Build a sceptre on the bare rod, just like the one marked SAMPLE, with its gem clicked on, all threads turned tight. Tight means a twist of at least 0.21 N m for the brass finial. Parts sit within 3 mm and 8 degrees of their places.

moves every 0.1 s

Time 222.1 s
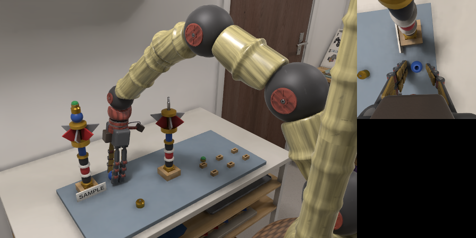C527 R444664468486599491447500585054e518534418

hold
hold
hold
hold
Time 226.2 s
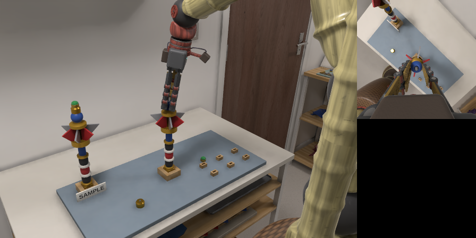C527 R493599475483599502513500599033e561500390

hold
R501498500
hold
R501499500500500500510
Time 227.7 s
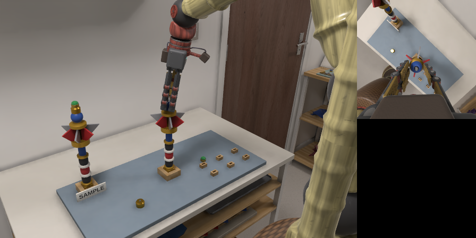C527 R492599475483599502512500599043e560500391

R468503491500484498500
R468514483500474497500
R472525476500466497500
R480531472501461498500
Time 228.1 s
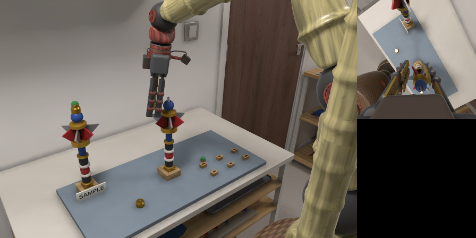C527 R479604470487599497480500598043e552503395

R488536469501459498500
R492538469501459498500
R494540469502459498500
R495541469502459498500
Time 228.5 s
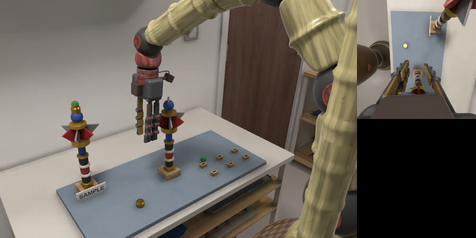C527 R474620457494600494429500570043e546506395

R497541468503459498500
R497541468503460499500
R497542469503460500500
R497542471503461500500
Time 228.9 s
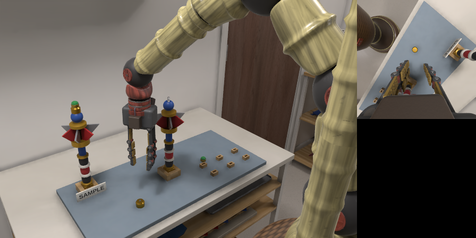C527 R472638444500600496402500520043e540509394

R498539474503466500500
R498534478502473501500
R499526486501481501500
R501518491501489501500
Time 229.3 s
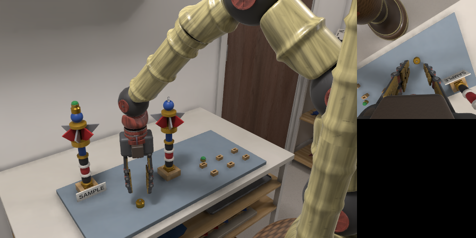C527 R471653436501600499402501479043e534513393

R501508496501495501500
hold
R501498500
hold
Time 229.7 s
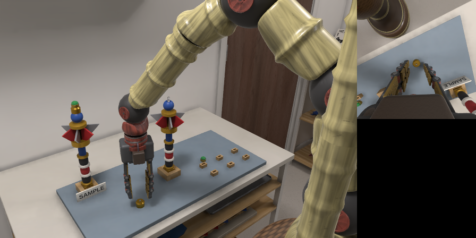C527 R471656435500600500403500475043e534514393

hold
R501509500
R502518500
R502522500
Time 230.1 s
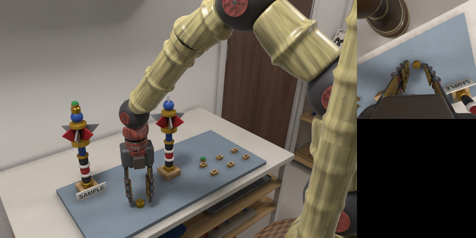C527 R471661435500600500403500475043e532516394

R501517500
R502509500
hold
hold
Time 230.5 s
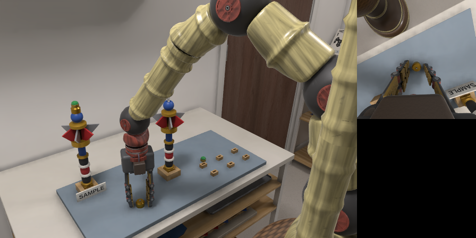C527 R471665435500600500403500475043e529518396

R501498499
R501499499500500500460
R501499500499500500460
R501498500499500500460
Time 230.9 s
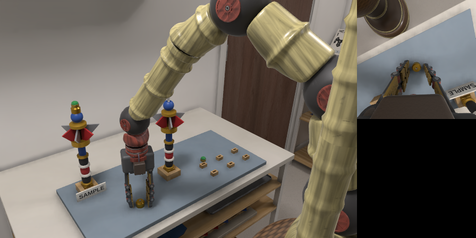C527 R471665435500600499403500475043e529518396

hold
Re496498502
hold
R502499499500500500463
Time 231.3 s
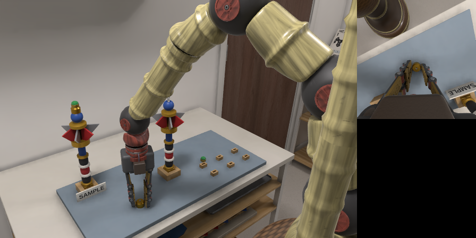C527 R471665435500600499403500475027e529518397

R501498500
hold
hold
hold
hold
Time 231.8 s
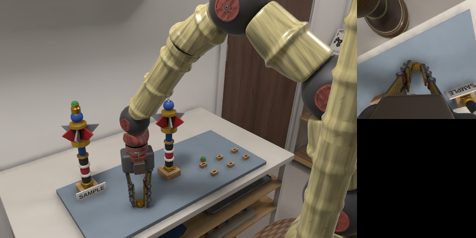C527 R471665435500600499403500475026e529518397

R501487500
R502474501
R502456503
R504445504500500500500
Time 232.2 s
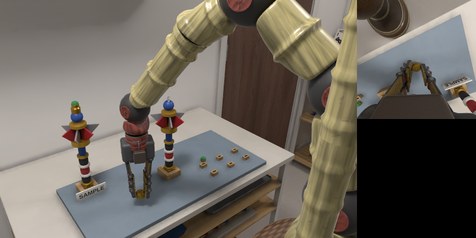C527 R471653436500600500403500475026e534514394

R506437508
R509435511
R511436516
R513437520
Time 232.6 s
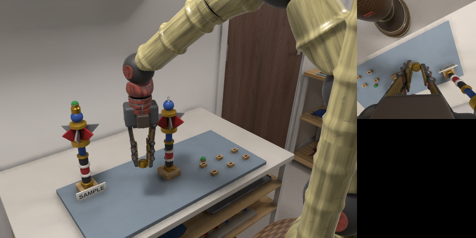C527 R475627441500600500403499475026e546505388

R516439525
R519441529
R521444532
R523447534
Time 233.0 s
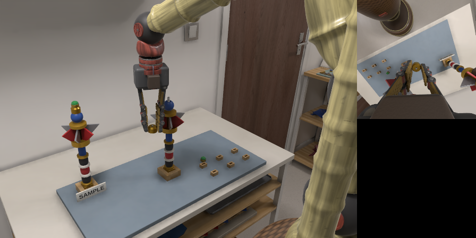C527 R482604452499600499403499475026e554500386

R524450535
R524455535
R522463532
R519473527
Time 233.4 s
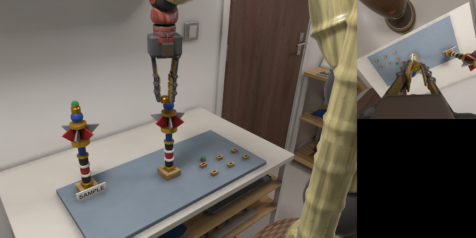C527 R491588466500600499403499475026e558499387

R514487519
R509498512
R505503505
hold
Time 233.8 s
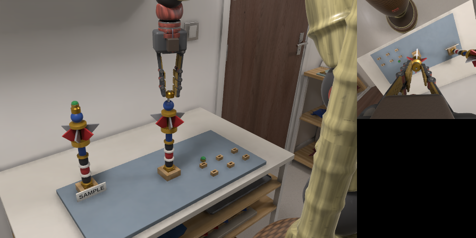C527 R494587470500600499403500475026e558499390

hold
hold
hold
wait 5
R500499508
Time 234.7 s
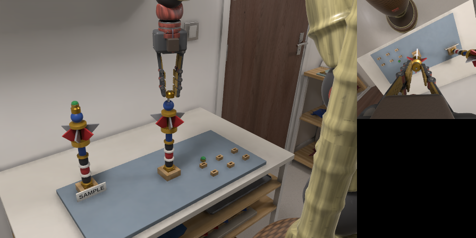C527 R494587470500600500403500475026e558499390

R498500514501500500500
R498504514
R499506508
R501506502
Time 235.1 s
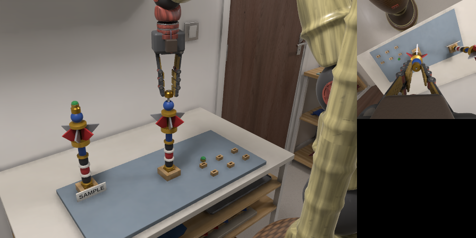C527 R493589475501600500403500475026e555501393

R502504499
R502504499
R501504500
R501503500
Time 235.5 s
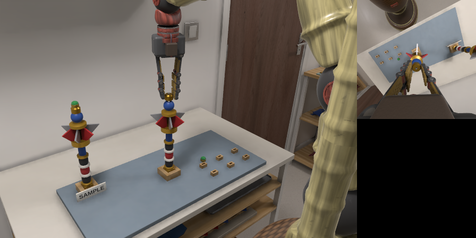C527 R493591475500600500403500475026e555501394

hold
hold
R502501500500524500500
R502500500500548501500
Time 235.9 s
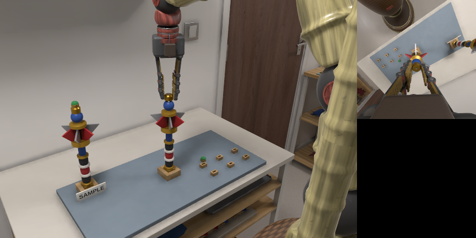C527 R493591475500600500400500496026e555501394

R502500500500560501500
R501500499500560500500
R501500499500560500500
R501500500500561500500
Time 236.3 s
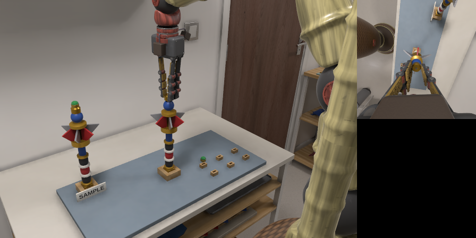C527 R492591475501600500431500572026e555501394

R502500500500561501500
R502500500500561501500
R502500500500561501500
R502500500500561500500
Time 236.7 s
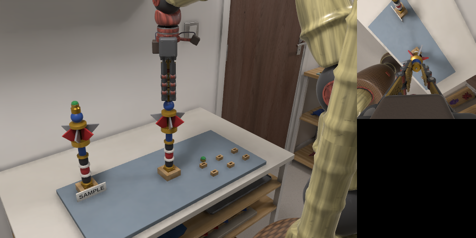C527 R493591475500600500509500600026e555501394

R502500500500561500500
R502500499500561500500
R502500499501561500500
R502500500501561500500
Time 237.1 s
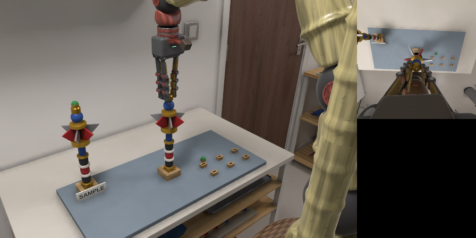C527 R493591475500600500581500558026e555501394

R502500500500561500500
R502500500500561500500
R502500499500561500500
R502500499500561500500
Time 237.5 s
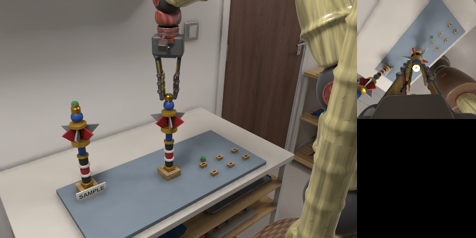C527 R493591475500600500597500477026e555501394

R502500499500561500500
R502500499500561500500
R502500499500561500500
R501500499500561500500
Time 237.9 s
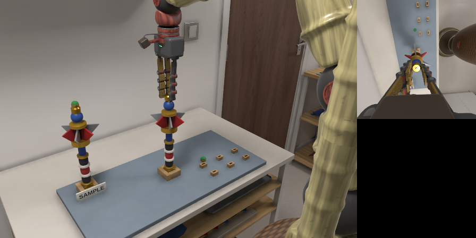C527 R493592475500600500546500411026e555501394

R501500499500561500500
R501500499500561500500
R502500499501560500500
R502500500501557500500
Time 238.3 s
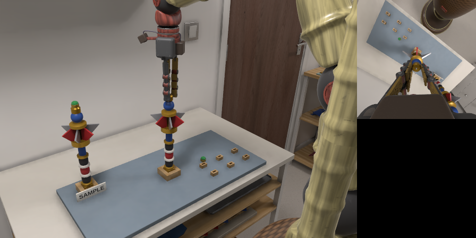C527 R493592475500600500464500407026e555501394

R502500500500537500500
R502500500500515500500
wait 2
R502498500
hold
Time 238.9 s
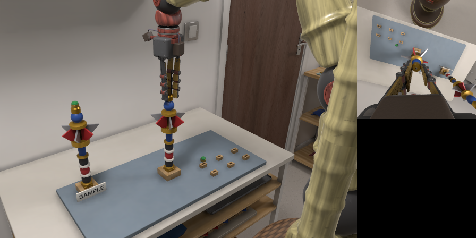C527 R493592475500600500444500417026e555501394

hold
hold
R501498499500500500510
hold
hold
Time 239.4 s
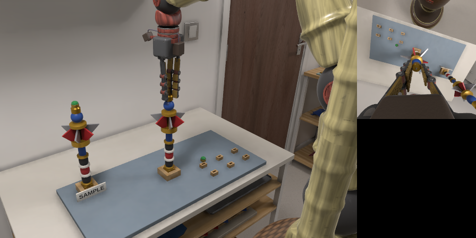C527 R493592475500600500444500417026e555501394

hold
hold
R502499500
R502499500500499500500
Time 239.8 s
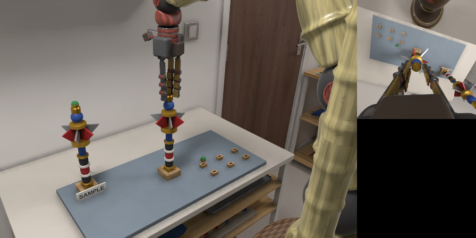C527 R493592475500600500444500417036e555501394

R502499499500481500500
R502499499500458500500
R502499499500444500500
R501498500500440501500
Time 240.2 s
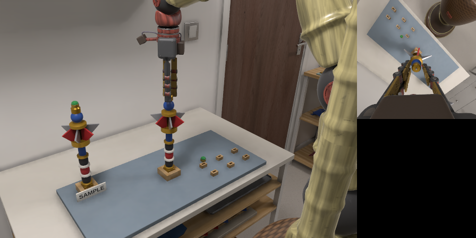C527 R493592475500600500499500400036e555501394

R501498500500440501500
R502498500500440500500
R502499500500440500500
R502499500500439500500
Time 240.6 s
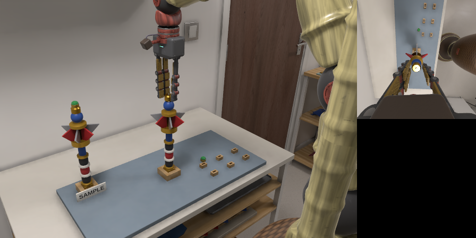C527 R493592475500600500575500434036e555501394

R502499500500439500500
R502498500500440500500
R501498500500440500500
R501498500500440500500
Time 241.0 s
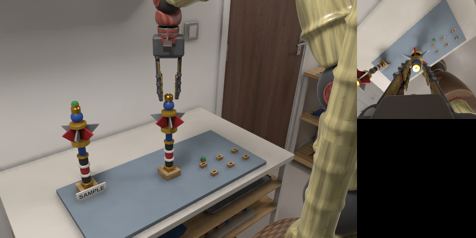C527 R493592475500600500599500514036e555501394

R501499499500440500500
R501498499500440500500
R502498500500440500500
R502498500500439500500
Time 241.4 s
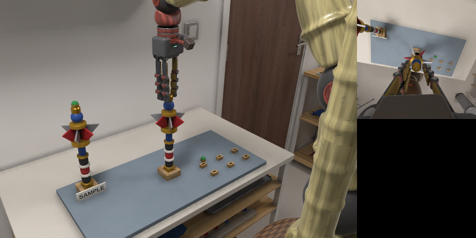C527 R493592475500600500555500584036e555501394

R501499500500439500500
R501499499500440500500
R501499499500440500500
R502498499500440500500
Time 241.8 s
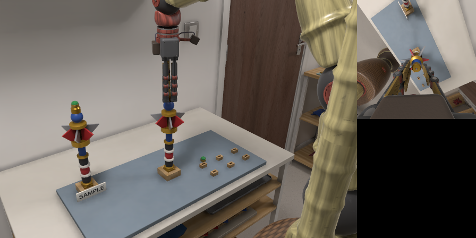C527 R492592475501600500473500596036e555501394

R502498500500440500500
R501498500500440500500
R501499499500440500500
R501499499500441500500
